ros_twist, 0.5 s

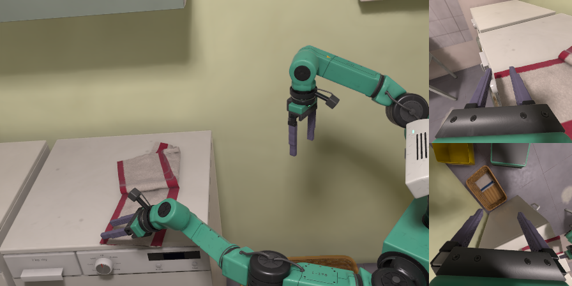R 446 -65 1054, 0 0 -100, 0 100 0, 80. L 780 385 899, 84 32 -45, 36 -93 0, 40. Camera -108 875 1799, 57 -60 -56, -76 -64 -8

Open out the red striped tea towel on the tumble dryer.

right_twist: {linear: {x: 0.000, y: 0.000, z: 0.000}, angular: {x: 0.00, y: 0.00, z: 0.00}}
right_gripper: {position: 0.080}
left_twist: {linear: {x: 0.006, y: 0.017, z: -0.021}, angular: {x: 0.02, y: -0.06, z: 0.09}}
left_gripper: {position: 0.026}
